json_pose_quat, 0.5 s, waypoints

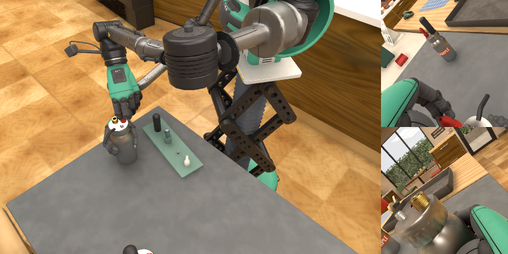R 460 201 92, -29 92 -26, 95 30 1, 49, tips 15 13 123, 21 76 125, 5 78 125, -12 83 121, -27 87 108. L 443 193 228, 0 -1 -100, 14 -99 1, 5, tips 15 -36 124, 24 -58 125, 6 -55 124, -10 -43 56, -22 -42 51. Base. Camera 355 781 794, -12 -66 -74, -98 18 1
{"right": {"position": [0.460, 0.201, 0.092], "rotation": [0.488, -0.469, -0.641, -0.362], "gripper": 0.049, "thumb": [0.015, 0.013, 0.123], "index": [0.021, 0.076, 0.125], "middle": [0.005, 0.078, 0.125], "ring": [-0.012, 0.083, 0.121], "little": [-0.027, 0.087, 0.108]}, "left": {"position": [0.443, 0.193, 0.228], "rotation": [0.003, 0.997, 0.072, 0.000], "gripper": 0.005, "thumb": [0.015, -0.036, 0.124], "index": [0.024, -0.058, 0.125], "middle": [0.006, -0.055, 0.124], "ring": [-0.010, -0.043, 0.056], "little": [-0.022, -0.042, 0.051]}, "base": [0.000, 0.000, 0.000]}

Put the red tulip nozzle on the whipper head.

{"right": {"position": [0.459, 0.202, 0.090], "rotation": [0.490, -0.469, -0.640, -0.360], "gripper": 0.034, "thumb": [0.017, 0.054, 0.113], "index": [0.020, 0.054, 0.120], "middle": [0.004, 0.063, 0.120], "ring": [-0.013, 0.075, 0.120], "little": [-0.027, 0.085, 0.109]}, "left": {"position": [0.453, 0.193, 0.226], "rotation": [0.003, 0.996, 0.086, 0.003], "gripper": 0.000, "thumb": [0.018, -0.046, 0.121], "index": [0.022, -0.050, 0.123], "middle": [0.006, -0.053, 0.124], "ring": [-0.010, -0.043, 0.057]}, "base": [0.000, 0.000, -0.001]}
